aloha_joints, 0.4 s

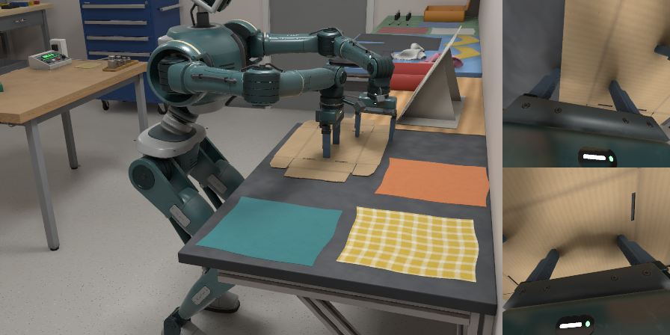R joints 92 24 -97 97 -89 84 -107, 446 -56 795, 0 0 -100, 1 -100 0, 110. L joints 92 17 -98 68 97 -85 -38, 546 81 796, -5 0 -100, -100 -2 5, 90. Torso joints 251. Base. Camera 809 -1572 1358, -35 86 -37, 93 36 -4
[1.604, 0.297, -1.709, 1.193, 1.685, -1.492, -0.664, 0.82, 1.610, 0.415, -1.693, 1.696, -1.547, 1.461, -1.876, 1.00, 0.251, 0.000, 0.000, 0.000]

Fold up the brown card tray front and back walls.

[1.615, 0.296, -1.699, 1.194, 1.696, -1.510, -0.665, 0.82, 1.600, 0.415, -1.701, 1.693, -1.557, 1.450, -1.874, 1.00, 0.251, 0.000, 0.000, 0.000]
